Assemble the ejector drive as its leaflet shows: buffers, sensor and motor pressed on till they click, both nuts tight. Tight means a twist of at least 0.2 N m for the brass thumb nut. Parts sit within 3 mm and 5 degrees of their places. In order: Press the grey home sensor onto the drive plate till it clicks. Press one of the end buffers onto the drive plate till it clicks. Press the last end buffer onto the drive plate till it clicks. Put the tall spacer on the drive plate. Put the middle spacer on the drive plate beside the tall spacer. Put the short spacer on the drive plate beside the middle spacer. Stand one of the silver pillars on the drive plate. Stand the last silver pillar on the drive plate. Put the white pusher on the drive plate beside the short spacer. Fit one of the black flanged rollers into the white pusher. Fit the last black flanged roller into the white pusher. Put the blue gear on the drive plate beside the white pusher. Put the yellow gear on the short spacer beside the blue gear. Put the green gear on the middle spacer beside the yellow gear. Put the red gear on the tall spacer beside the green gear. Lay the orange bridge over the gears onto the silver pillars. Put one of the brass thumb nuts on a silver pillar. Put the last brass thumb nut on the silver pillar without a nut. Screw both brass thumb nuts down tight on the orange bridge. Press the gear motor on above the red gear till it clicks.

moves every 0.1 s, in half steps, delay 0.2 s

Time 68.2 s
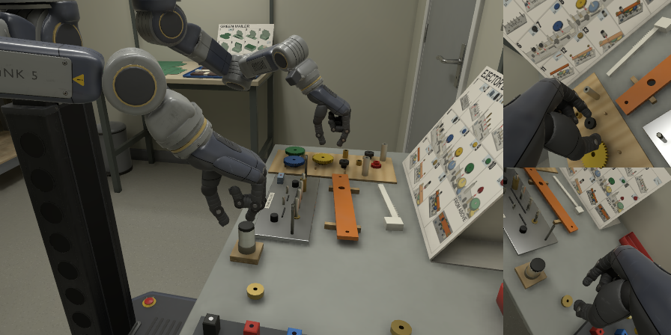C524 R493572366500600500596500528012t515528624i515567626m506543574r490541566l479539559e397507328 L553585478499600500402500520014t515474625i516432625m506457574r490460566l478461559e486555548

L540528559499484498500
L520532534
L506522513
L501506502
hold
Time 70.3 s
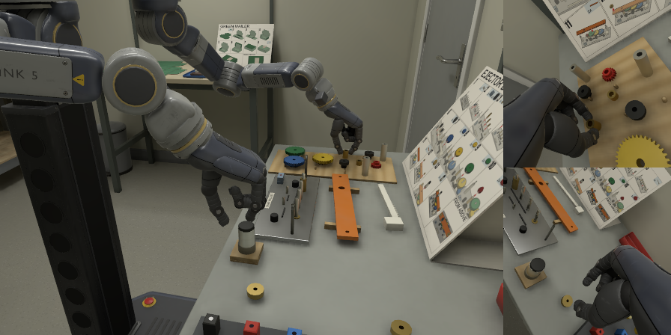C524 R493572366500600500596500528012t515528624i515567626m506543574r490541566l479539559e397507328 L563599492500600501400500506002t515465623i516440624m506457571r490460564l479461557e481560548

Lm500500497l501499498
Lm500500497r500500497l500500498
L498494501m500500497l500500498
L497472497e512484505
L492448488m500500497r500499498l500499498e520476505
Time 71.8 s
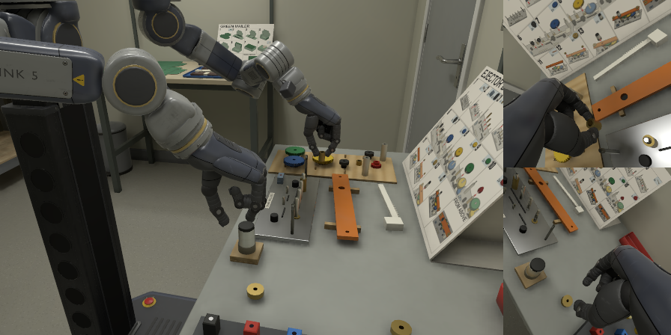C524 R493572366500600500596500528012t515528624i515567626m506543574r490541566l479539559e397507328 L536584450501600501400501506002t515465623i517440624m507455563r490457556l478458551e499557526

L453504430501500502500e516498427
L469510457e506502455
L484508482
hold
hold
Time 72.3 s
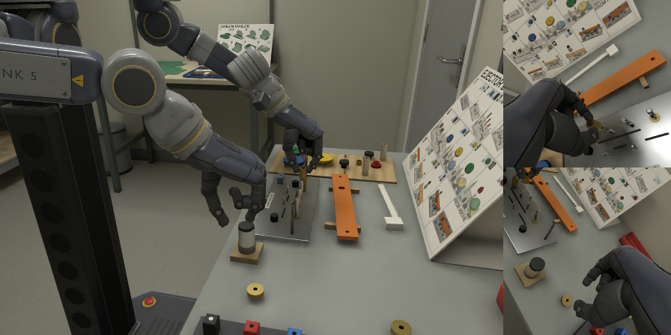C524 R493572366500600500596500528012t515528624i515567626m506543574r490541566l479539559e397507328 L525585433500600501400500506002t515465623i517440624m507455563r490457556l478458551e504557509

hold
hold
L501500502
L501502502
L499506502
L499506504
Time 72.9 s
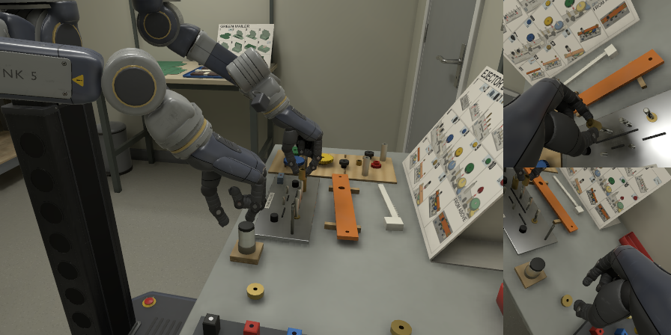C524 R493572366500600500596500528012t515528624i515567626m506543574r490541566l479539559e397507328 L525586433500600501400500506002t515465623i517440624m507455563r490457556l478458551e504557510

L499506504
L499506502
L496508501t502490497
L496510501
L499510502
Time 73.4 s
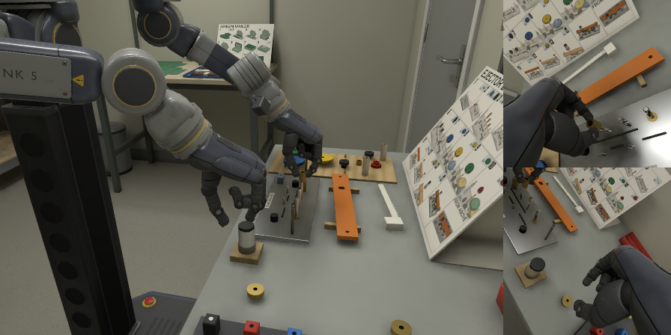C524 R493572366500600500596500528012t515528624i515567626m506543574r490541566l479539559e397507328 L525588433500600501400500506002t515465623i517440624m507455563r490457556l478458551e503558510

L501510502
L499510502
L499510502
L499510502
L499510502
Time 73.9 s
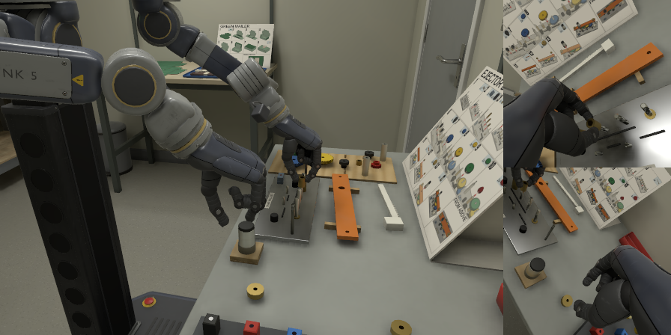C524 R493572366500600500596500528012t515528624i515567626m506543574r490541566l479539559e397507328 L525591433500600501400500506002t516465623i517440624m507455563r490457556l478458551e502560511

L501510502
L501510502
L499508502
L499510502
L501510502
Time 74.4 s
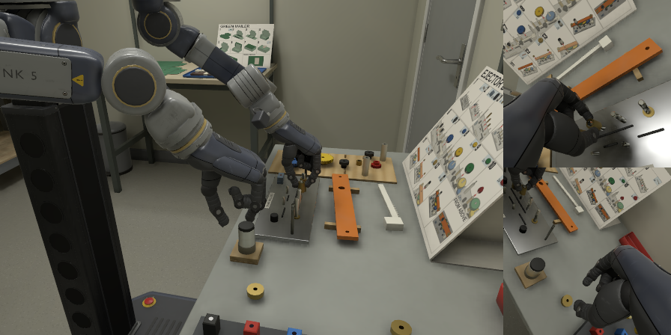C524 R493572366500600500596500528012t515528624i515567626m506543574r490541566l479539559e397507328 L525594433500600501400500506002t516465623i517440624m507455563r490457556l478458551e501561511

L500510500
L498510501
L499510502
L501510502e501498504
L499510502t501493498i500506499
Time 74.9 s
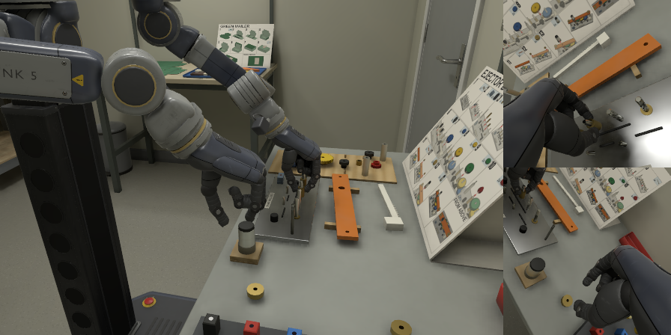C524 R493572366500600500596500528012t515528624i515567626m506543574r490541566l479539559e397507328 L525597433500600501400500506002t516465623i517440624m507455563r490457556l478458551e499562512

Lt500497499i500502499
L498502501t500501500i500499500
Lt500502500i501498500
hold
L499500502
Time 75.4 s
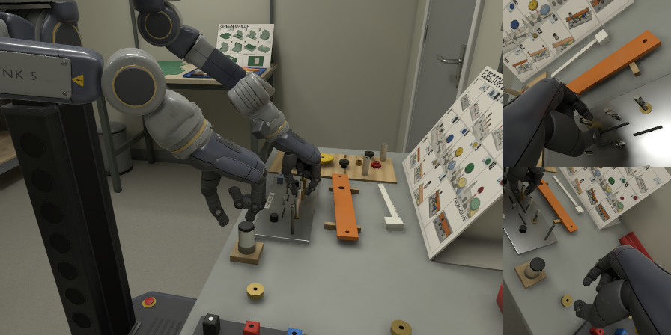C524 R493572366500600500596500528012t515528624i515567626m506543574r490541566l479539559e397507328 L525598433500600501400500506006t516467624i517438625m507455563r490457556l478458551e500562512

Li500501500
Li500502500
hold
hold
Li500501499
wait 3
Li499501500
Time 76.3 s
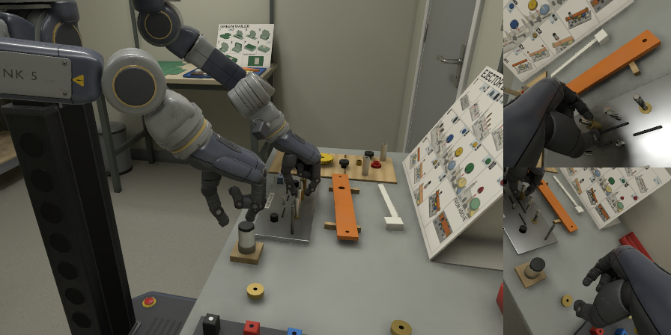C524 R493572366500600500596500528012t515528624i515567626m506543574r490541566l479539559e397507328 L525598433500600501400500506005t516468624i517440624m507455563r490457556l478458551e499562512

L499492502
L499470502t500499500
L502448506t500502500i500499500
L519448522500502500500i500498500
L537462541500504500500t500503500i501498500e507480540
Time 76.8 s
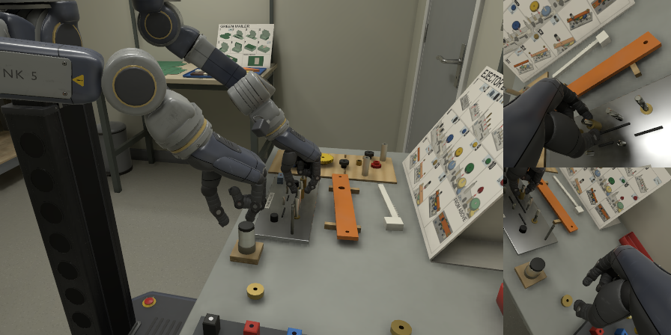C524 R493572366500600500596500528012t515528624i515567626m506543574r490541566l479539559e397507328 L525592433500600501400500506005t516468624i516439624m507455563r490457556l478458551e501560512

L558482565498506501500t500504500i500497500m500500503r500502504l500501503e494484568
L576500582498508501500i499496501m500501505e480492583
L582508591500510500500t499503501i499496501m500501509r500502507l501502506e472494583
L582506591499512498500i499497501r500500504l500501503e469492575
L582506589498512499500r500500504l500500503e471490565
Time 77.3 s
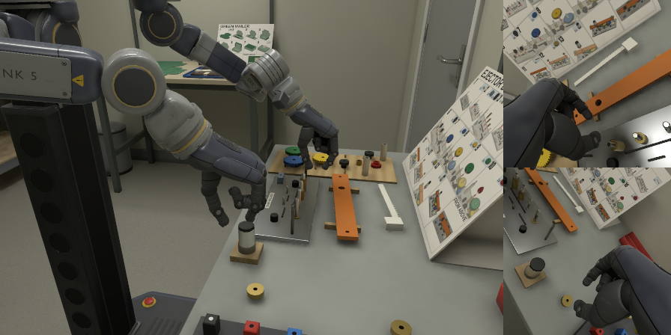C524 R493572366500600500596500528012t515528624i515567626m506543574r490541566l479539559e397507328 L542589451499600501401499513012t516473624i516434625m507457568r490459560l478459554e498557529

L582506589498510499500t500501500m499500502l500500502e476486553
L581506587499508498500i500499500m499500502r500500502e481484543
L575508581499508498500r500500502e488486530
L554514559l501500501
L531518537499502498500r500501501
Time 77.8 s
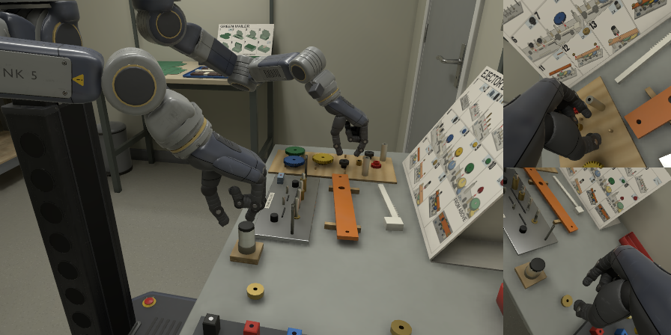C524 R493572366500600500596500528012t515528624i515567626m506543574r490541566l479539559e397507328 L565591475500600500403500523015t515474624i515432625m506457574r490459564l478460558e492553543

L513512517r500501501
Ll500501501
L498498501500500500500
hold
hold
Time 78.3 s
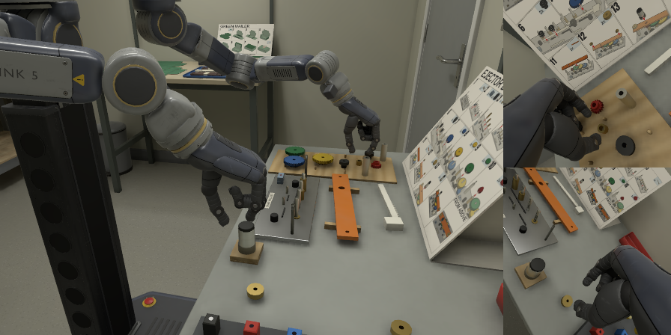C524 R493572366500600500596500528012t515528624i515567626m506543574r490541566l479539559e397507328 L570594480500600500403500524015t515474624i515432625m506457574r490460566l479461559e491554544

L498516499
L495532497t500496500i500504500
L496534499t500496499i500503499
L498526501t500497500i500503500
L498514501t500497499i500503499
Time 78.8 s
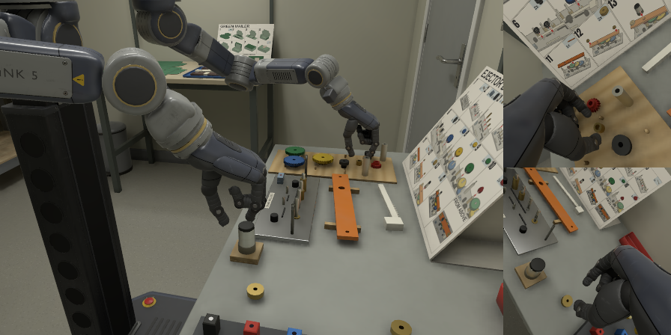C524 R493572366500600500596500528012t515528624i515567626m506543574r490541566l479539559e397507328 L569599479500600500403500524011t515472624i516434625m506457574r490460566l478461560e490556543

Lt500494499i500506499m500500498r500500498l501500498
L498498501t500501500i499500500m501500500r501500500l501500500
Lt500497500i500503500m500500499r500500499l501500499
L498500501t500499501i500501501m500500502r500500501l500500501
Li500503501
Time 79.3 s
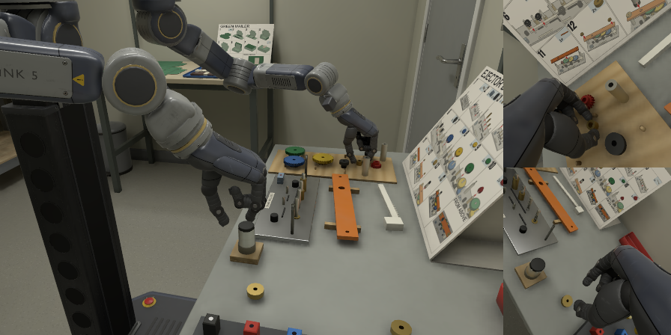C524 R493572366500600500596500528012t515528624i515567626m506543574r490541566l479539559e397507328 L569601479500600500403500524007t515469624i515437625m506457573r490460565l479461559e489557543

Lt500497501i500503501
Lt499496500i500505500
Lt499499499i500503499
Lt500495498i501507498m500500499r500500499
Lt502491497i502510496m500500497r500500497l501500497
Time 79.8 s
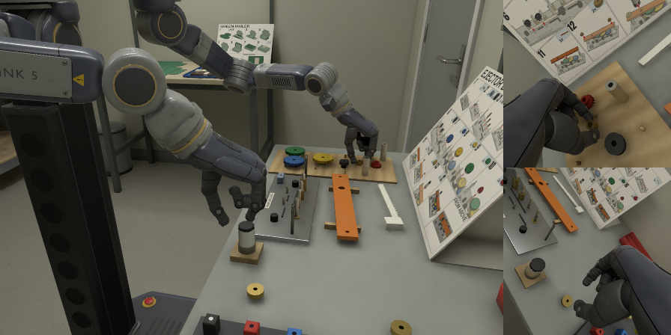C524 R493572366500600500596500528012t515528624i515567626m506543574r490541566l479539559e397507328 L569601479500600500403500524003t515466625i515440626m506457575r490460566l479461559e489557543

Lt502489497i502510497
Lm500500497r500500497
Lm500500497r500500497l501500497
Lm500500497
Lm500500497r500500497
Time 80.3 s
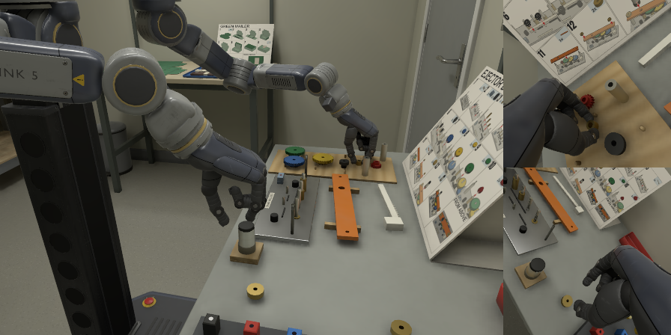C524 R493572366500600500596500528012t515528624i515567626m506543574r490541566l479539559e397507328 L569601479500600500403500524002t515466624i516441626m506457571r490460563l479461556e489557543

L496484499m500500497r500500497l500500498
L492458494e512480505
L476446474m500500497r500499497l500499498e519476501
L448450440e521488486
L428462416m500500497l500499499e523498471
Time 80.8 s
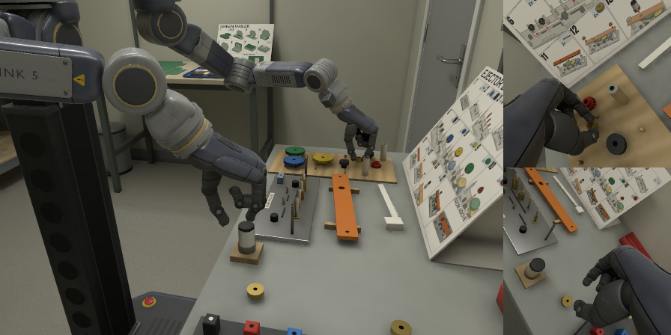C524 R493572366500600500596500528012t515528624i515567626m506543574r490541566l479539559e397507328 L567594476500600499403500524002t515466624i516441626m506456567r490460558l479461553e491554543

L424474409e528502459
L422484408t502490497m500499498r499499499l500499499e529504450
L422488408e531506441
L422490408e533504432
L420492409m500499499r500498499l500499500e532500424
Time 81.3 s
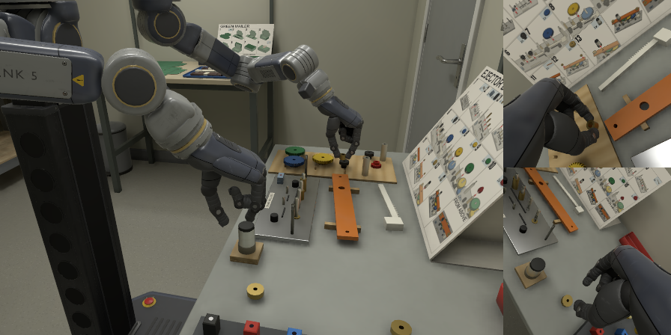C524 R493572366500600500596500528012t515528624i515567626m506543574r490541566l479539559e397507328 L547587452501600499403501523002t516466624i516441626m506456563r490459557l479459551e498555532

L422492408
L422492410
L432498424501500502500
L454508447e508498441
L473510470
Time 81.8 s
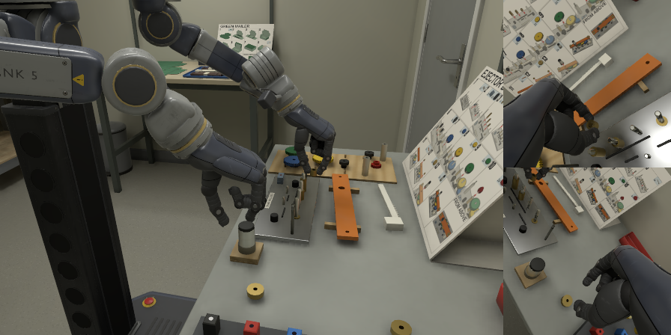C524 R493572366500600500596500528012t515528624i515567626m506543574r490541566l479539559e397507328 L526585427500600500403500523003t516466624i516441626m506455563r490457556l478458551e505556510

hold
L496500501
hold
hold
L499500502
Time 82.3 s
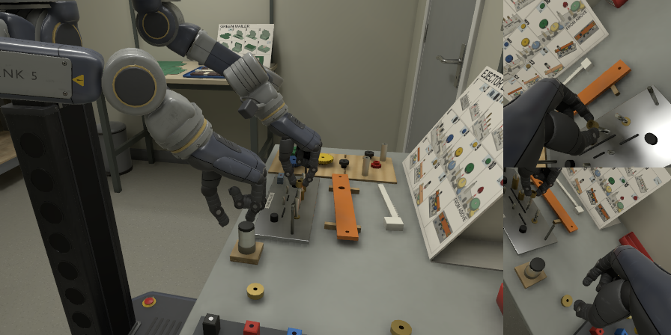C524 R493572366500600500596500528012t515528624i515567626m506543574r490541566l479539559e397507328 L522587423500600500403500523003t516466624i516441626m506455563r490457556l478458551e505556506

L501504504
L501506504
L499506504
L499504502
L499504502
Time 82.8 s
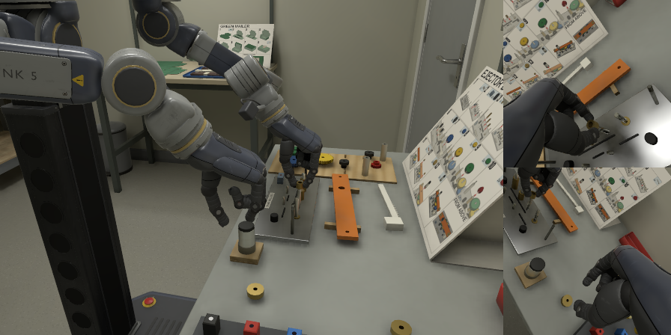C524 R493572366500600500596500528012t515528624i515567626m506543574r490541566l479539559e397507328 L523588423500600500403500523003t516466624i516441626m506455563r490457556l478458551e505556506

L499508502
L499510502
L499510502
L499510502
L499510502
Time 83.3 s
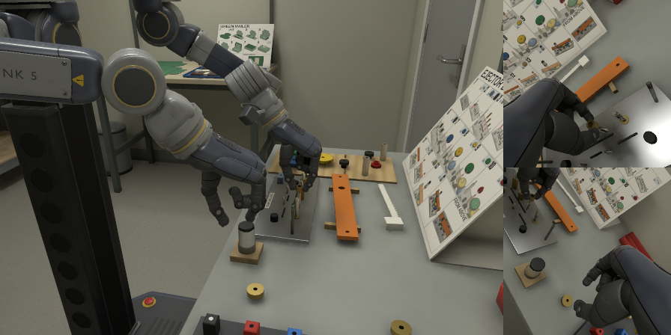C524 R493572366500600500596500528012t515528624i515567626m506543574r490541566l479539559e397507328 L523591423500600500403500523003t516466624i516441626m506455563r490457556l478458551e504557507

L499510502
L499510502
L499508502
L499508502
L499510502
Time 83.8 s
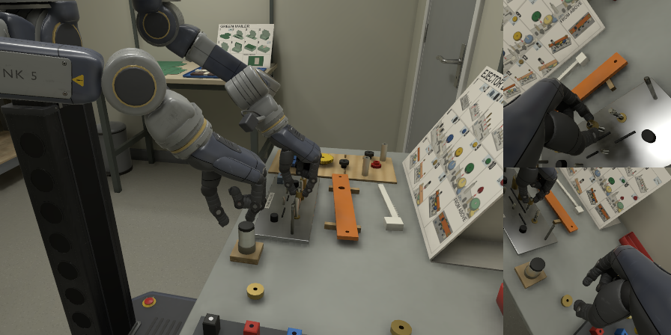C524 R493572366500600500596500528012t515528624i515567626m506543574r490541566l479539559e397507328 L523594423500600500403500523003t516466624i516441626m506455563r490457556l478458551e503559507

L499510502
L499510502t503490497
L499510502
L499510502e502496501
L498508501e502496501
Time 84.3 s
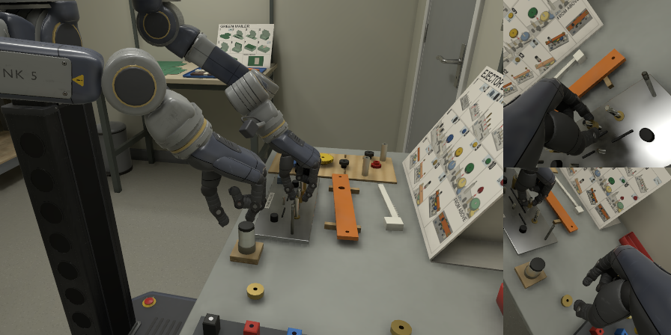C524 R493572366500600500596500528012t515528624i515567626m506543574r490541566l479539559e397507328 L523597423500600500403500523003t517466624i516441626m506455563r490457556l478458551e502560508

L500508500
L499510502t501492497i501508497
L499510502t500495499i500505499m500501501r500500501
L498508501t500498499i500503499
L498504501t500500501i500501500m500499500r500500499
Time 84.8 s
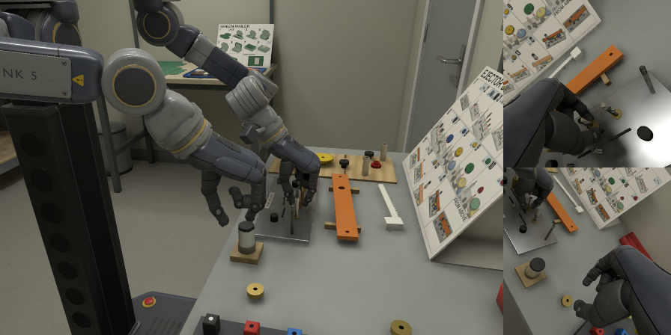C524 R493572366500600500596500528012t515528624i515567626m506543574r490541566l479539559e397507328 L523600423500600500403500523003t517466624i516441626m506455563r490457556l478458551e501560508

L499504502t500501500i500499500m500499499r500500499
Lt500503500i500498500
L499500502t501504500i500496500
Lt501505500
Lt501505500
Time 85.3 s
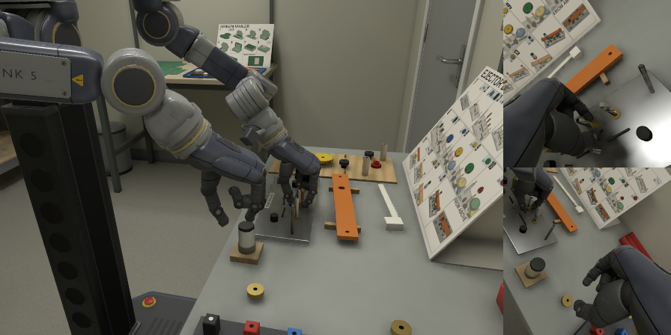C524 R493573366500600500596500528012t515528624i515567626m506543574r490541566l479539559e397507328 L523600423500600500403500523006t517468624i516438626m506454562r490457556l478458551e501560508

hold
hold
Lt499499500i500499499m500500502r500501502l500501501
R496498493 L499488502t498499500m500502506r500501504l500502503
R490494474 L498460501i499499500m500503506l501502506
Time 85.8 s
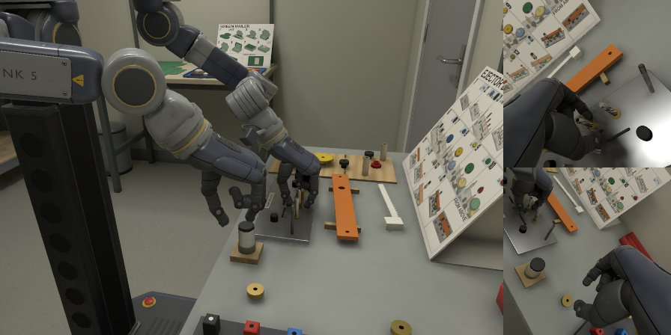C524 R493572366500600500596500528012t515528624i515567626m506543574r490541566l479539559e397507328 L523600423500600500403500523012t517472624i516436626m506454563r490458556l478458551e501561508

R486490450 L501436504t498503500i499496500m500501504r500501506l500500504
R479488427 L512430513m500500502l500500502
R479492425e464516512 L531440529502496499500m500500502r500500503l500500502e519470515
R485502446e479512508 L559466554500492500500m500500502r500500502e508478543
R491508469498500501500 L582488574500492500500m500500502r500500502e495490564
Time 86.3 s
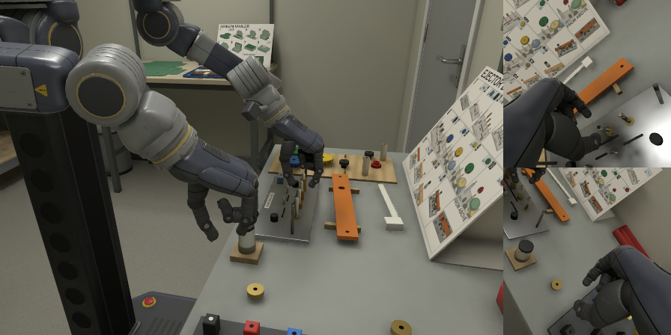C524 R488571349500600501596499528012t515528624i515567626m506543574r490541566l479539559e388510331 L528584427500600500402500522015t515474624i515432625m507457569r490459563l478460557e505555508

R497506490 L591496584500490500500m500500502l500500501e490494565
L591498584500488500500m500500502e489494557
L590496582499488498500m500500502r500501501l501500501e490492551
L590496582499490498500m500500502e492488544
R496498501 L590496581499490498500m500500502e494486537
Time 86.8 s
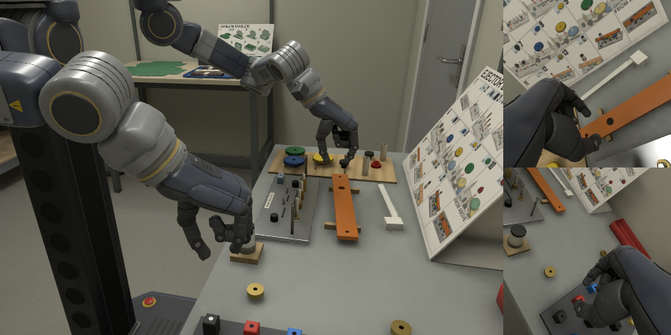C524 R488572347500600500596500528012t515528624i515567626m506543574r490541566l479539559e387512332 L551584448500600500401500512016t515475624i515431625m507457572r490459565l478460558e503553525

L579500571500492500500l500501501
L554510551
L529514529499498498500
L510508512
hold
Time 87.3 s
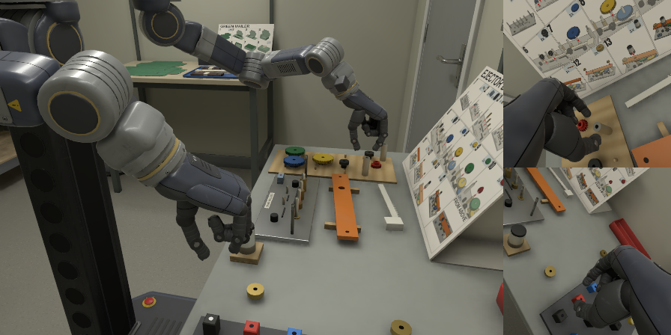C524 R488572347500600500596500528012t515528624i515567626m506543574r490541566l479539559e386512332 L569586464500600500400500507015t515475624i515431625m507457574r490460566l479461560e501551531

hold
hold
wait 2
R501498502
hold
hold
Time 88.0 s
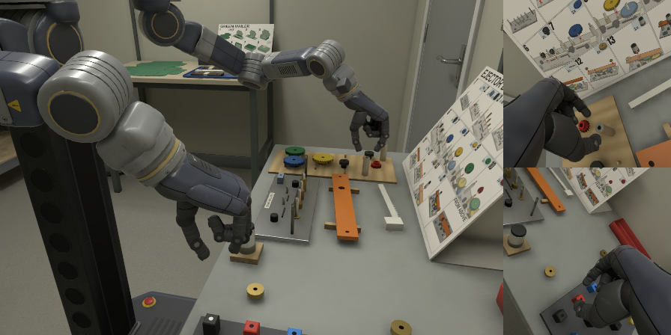C524 R488572347500600500596500528012t515528624i515567626m506543574r490541566l479539559e387512332 L569586464500600500400500507015t515475624i515431625m507457574r490460566l479461560e501551531

L499518502
L499534502t500497500i500504500
L499536502t500498500i500503500
L498528501t501493499i501507499m500499498r500499498l500499498
L498514501t500500501i500501500m499499501r500499500l501500500
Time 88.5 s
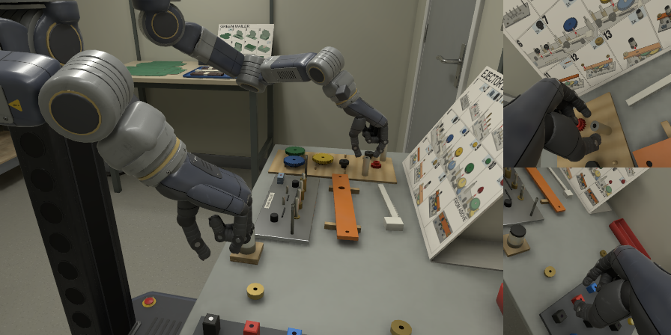C524 R488572347500600500596500528012t515528624i515567626m506543574r490541566l479539559e387512332 L569592464500600500400500507012t515473624i515434625m507457574r490460566l479461560e499554531

L498502501500500500500t500496499i500505499m499500500r500500499l500500499
Lt499501501i499499501m500500502r500500501l500500501
L499500502t500497499i500503499m501500500
Lt500499501i500501501m500500501
Lt500496500i500504500
hold
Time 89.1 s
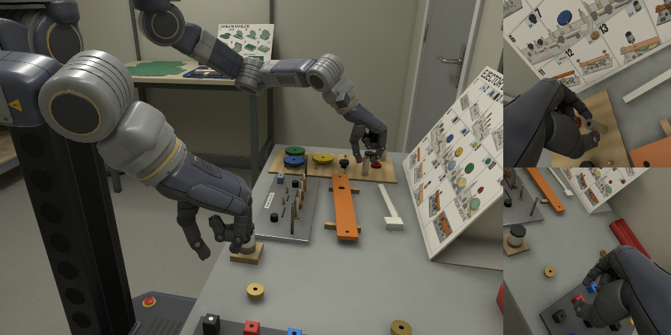C524 R488572347500600500596500528012t515528624i515567626m506543574r490541566l479539559e387512332 L569594464500600500400500507007t515469624i515438625m507457574r490460566l478461559e499555531

Lt500495500i501505500
Lt500498499i500503499
Lt500494498i501507498m500500498r500500499l501500499
Lt501489496i502512495m500500497r500500497l501500497
Lt501487496i502512496
Li502512496m500500497r500500497
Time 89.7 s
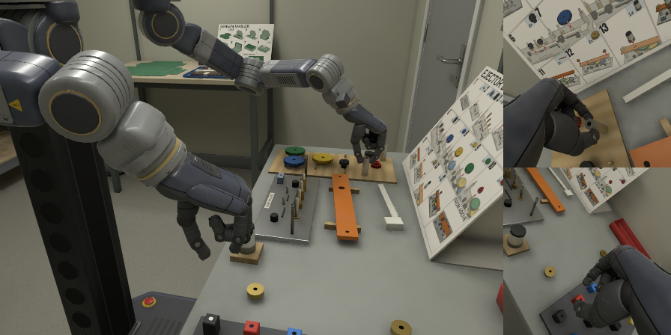C524 R488572347500600500596500528012t515528624i515567626m506543574r490541566l479539559e387512332 L569594464500600500400500507003t515467624i516441625m506456573r490459565l479461558e499555531

Lt501489497i501509497m500500497r500500497l500500498
Lt501494499i501505499m500500497l500500498
Lt501495499i501504499m500500497r500500497l500500498
L498486499m500500497l500499498e508488500
L494460493m500500497r499499498e515478500
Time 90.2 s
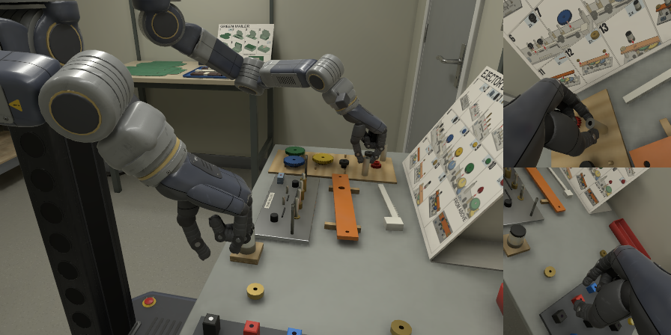C524 R488572347500600500596500528012t515528624i515567626m506543574r490541566l479539559e387512332 L569594464500600500400500507003t515466624i516441625m506456569r490460560l479460555e499555531

L476444476e520478488
L452444447e523482471
L434456423e527486455
R498498501 L429468412t501493498i500506498r500499499e527488442
L427478411t502492498i501508498m500499499l500499499e526490432
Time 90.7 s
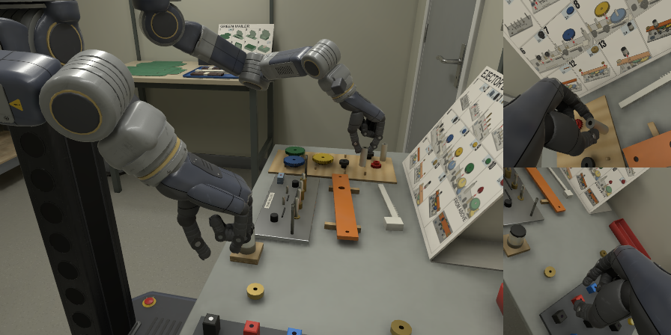C524 R488572347500600500596500528012t515528624i515567626m506543574r490541566l479539559e387512332 L562582455500600500400500507003t515467624i516441625m506456566r490459559l478459553e504550526

L425482411t502491497i501509497m500499498r500499498l500499498e522492425
L425484411t502490497i502510497m500499498r500499498e519492420
L425484411t501488496i502511496m500500498e515488413
L425486411i502511496r500499499e509486408
L425486411501500502500t501487496i502512496m500500499l500500499e502486404
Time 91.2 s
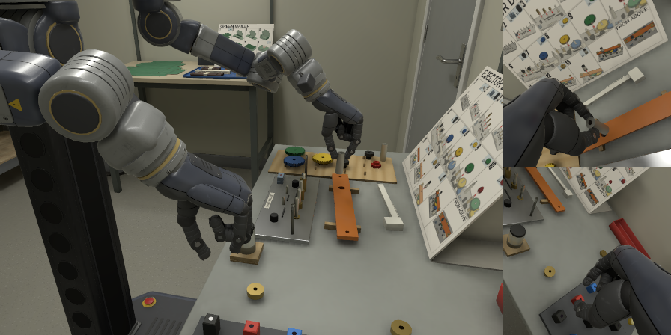C524 R488572347500600500596500528012t515528624i515567626m506543574r490541566l479539559e387512332 L540576427501600500400501506003t516466624i516441625m506455564r490458557l478458552e510547505

L425486413e495484402
L425488413e487484404
L437492426e483486420
L457502450
L476508474
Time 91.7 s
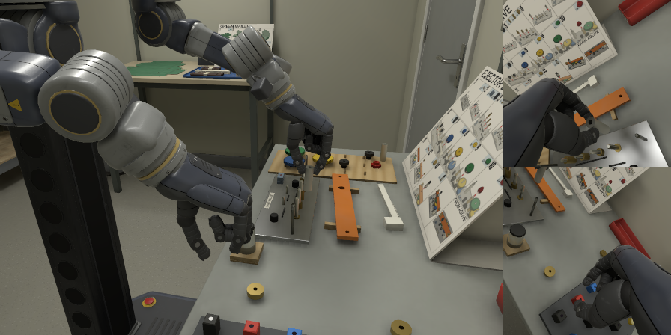C524 R488572347500600500596500528012t515528624i515567626m506543574r490541566l479539559e387512332 L521573405500600500400500507002t516465624i517441625m506455563r490457556l478458551e508543479

L490504493t501492498i500509497
Lt501496499i500506498l501500501
Lm500500501r500500501
L499500502t501494499m500501502r500501502l501501502
L499500502i501505499
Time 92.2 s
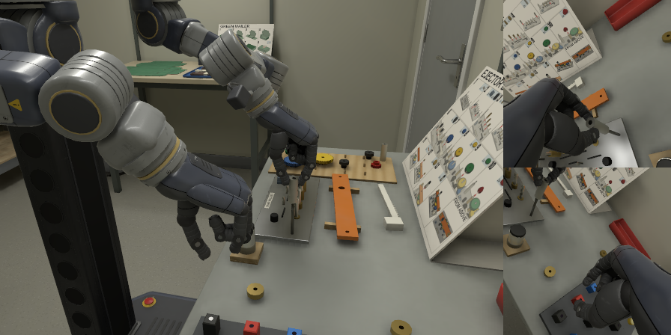C524 R488572347500600500596500528012t515528624i515567626m506543574r490541566l479539559e387512332 L517574399500600500400500506003t516466624i516441625m506455563r490457556l478458551e506543475

L501502504
L502504506
L501506504
L499506502
L499506502
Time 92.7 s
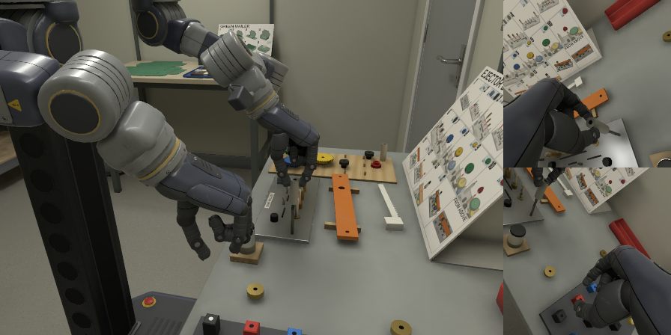C524 R488572347500600500596500528012t515528624i515567626m506543574r490541566l479539559e387512332 L517575400500600500400500506003t516466625i516440626m506456565r490458558l479459553e506544476

L499506502
L499506502
L499506502
L499508502
L497508503
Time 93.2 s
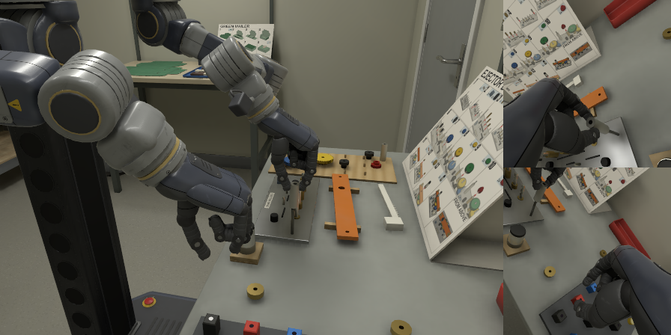C524 R488572347500600500596500528012t515528624i515567626m506543574r490541566l479539559e387512332 L517578400500600500400500507003t516466625i516440626m506456565r490458558l479459553e506545477

L497508503
L499506502
hold
Lt500495498i501507497m500500501
hold
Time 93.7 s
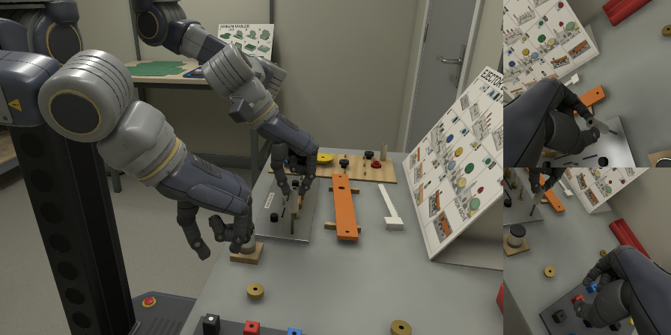C524 R488572347500600500596500528012t515528624i515567626m506543574r490541566l479539559e387512332 L517580400500600500400500506003t516466625i516440626m506456565r490458558l479459553e505546477

hold
L497516503
L497532503i500505499
L499542502
L501544502e496514507
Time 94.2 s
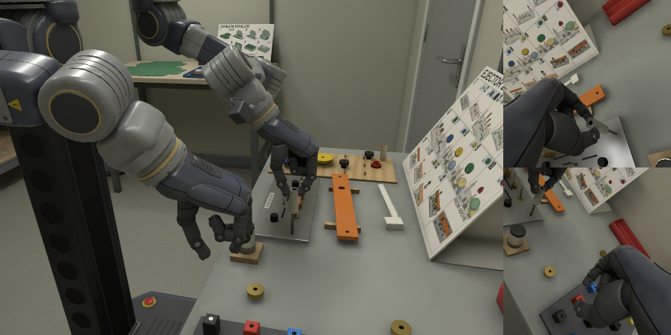C524 R488572347500600500596500528012t515528624i515567626m506543574r490541566l479539559e387512332 L517584400500600500400500507003t516467624i516441625m507456566r490458558l479459553e505548477

L501538502
L499528502t501496499i501504499
L499516502t500498500i500501500
Lt500501500i500499500
Lt500502500i499498500
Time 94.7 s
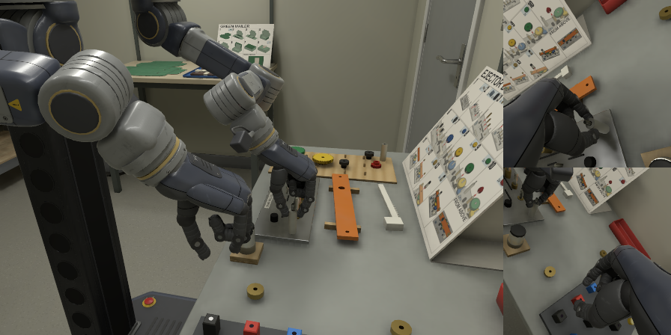C524 R488572347500600500596500528012t515528624i515567626m506543574r490541566l479539559e387512332 L517592400500600500400500507003t515467624i516441625m507456566r490458558l479459553e503552479

Lt500503500i499496500
Lt500503500i499496500
Li500496500
Lm500500502r500502503l500501503
Lm500499504r500503504l500501504
Lm500500504l500501503
